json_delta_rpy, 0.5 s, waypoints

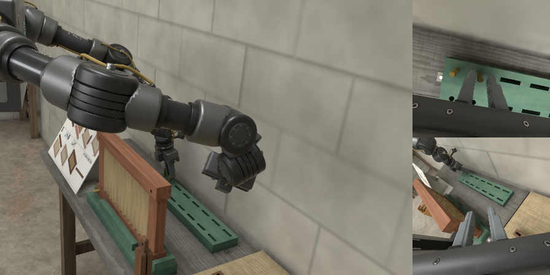R 586 -422 351, 18 80 -58, 87 -41 -28, 24. L 633 172 68, 25 6 -97, 24 -97 0, 21. Base. Camera 214 -1238 790, 34 87 -35, 94 -33 10

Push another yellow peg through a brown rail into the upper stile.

{"right": {"position": {"x": -0.6, "y": 4.4, "z": 0.0}}, "left": {"position": {"x": 0.0, "y": 0.0, "z": 4.0}, "rotation": {"roll": 0.3, "pitch": -0.1, "yaw": -0.3}, "grip": 0.00}}
